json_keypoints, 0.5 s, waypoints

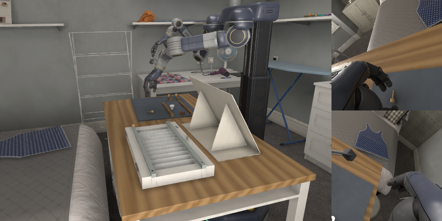R 399 -380 328, 0 0 -100, 100 0 0, 96, tips 15 -12 123, 21 106 124, 4 106 125, -13 107 122, -28 104 102. L 489 -133 131, 0 0 -100, -79 -62 0, 35, tips 15 -22 125, 23 -72 125, 7 -72 125, -10 -40 66, -21 -39 60. Base. Camera 531 1354 490, -8 -95 -31, -100 9 -2
{"right": {"points": [398.6, -379.4, 447.5, 340.9, -379.7, 327.4, 456.9, -379.5, 327.7], "thumb": [15.0, -12.1, 123.1], "index": [21.1, 105.7, 124.2], "middle": [4.0, 106.3, 125.3], "ring": [-12.5, 106.7, 121.6], "little": [-28.1, 104.4, 102.2]}, "left": {"points": [488.3, -133.5, 251.4, 467.0, -150.2, 131.3, 510.0, -116.4, 131.5], "thumb": [15.0, -22.0, 124.6], "index": [23.5, -71.9, 125.2], "middle": [6.6, -71.5, 125.4], "ring": [-9.9, -40.2, 66.0], "little": [-21.1, -39.3, 59.7]}, "base": [0.0, 0.0, 0.000]}

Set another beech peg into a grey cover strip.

{"right": {"points": [398.1, -381.4, 447.1, 340.4, -381.2, 327.0, 456.4, -381.1, 327.3]}, "left": {"points": [357.6, -191.3, 235.2, 336.2, -193.7, 115.2, 378.6, -187.5, 115.2], "thumb": [14.9, -28.1, 123.8], "index": [23.5, -66.3, 125.2], "middle": [6.6, -66.2, 124.6], "ring": [-9.9, -40.2, 66.1], "little": [-20.9, -39.4, 59.8]}, "base": [0.0, -0.1, -0.001]}
